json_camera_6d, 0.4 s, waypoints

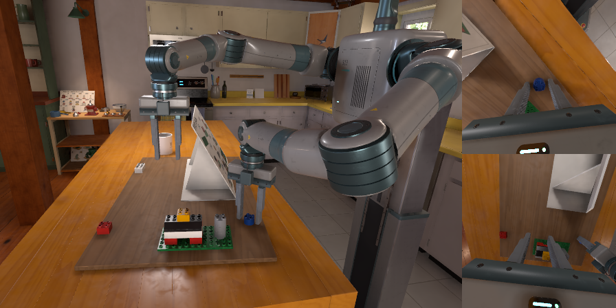R -182 2 786, -3 95 32, 100 0 9, 46. L 54 187 815, -3 95 32, 90 17 -41, 49. Base. Camera 1430, 3 -95 -32
{"right": {"position": [-0.182, 0.002, 0.786], "rotation": [-0.083, -0.323, 0.943, 0.996, -0.001, 0.087], "gripper": 0.046}, "left": {"position": [0.054, 0.187, 0.815], "rotation": [0.442, -0.278, 0.853, 0.896, 0.167, -0.411], "gripper": 0.049}, "base": [0.000, 0.000, 0.000]}

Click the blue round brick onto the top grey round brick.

{"right": {"position": [-0.182, 0.002, 0.786], "rotation": [-0.083, -0.323, 0.943, 0.996, -0.001, 0.087], "gripper": 0.046}, "left": {"position": [0.054, 0.187, 0.815], "rotation": [0.445, -0.280, 0.850, 0.895, 0.167, -0.414], "gripper": 0.020}, "base": [0.000, 0.000, 0.000]}
